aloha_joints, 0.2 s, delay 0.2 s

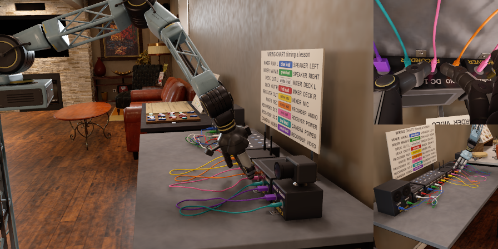R joints 10 68 -35 86 -91 -43 0, 807 -379 67, 43 8 -90, 7 99 12, 14, tips 0 -20 174, 30 99 174, 0 18 177, -30 106 172. Torso joints 644. Camera 284 -1398 469, 29 94 -20, 95 -30 -3
[0.174, 1.191, -0.607, 1.496, -1.580, -0.755, 0.006, 0.09, 0.000, -0.020, 0.174, 0.030, 0.099, 0.174, 0.000, 0.018, 0.177, -0.030, 0.106, 0.172, 0.644]

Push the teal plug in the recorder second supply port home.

[0.162, 1.147, -0.623, 1.535, -1.601, -0.767, 0.012, 0.11, 0.000, -0.020, 0.175, 0.030, 0.123, 0.158, 0.000, 0.019, 0.178, -0.030, 0.122, 0.160, 0.643]
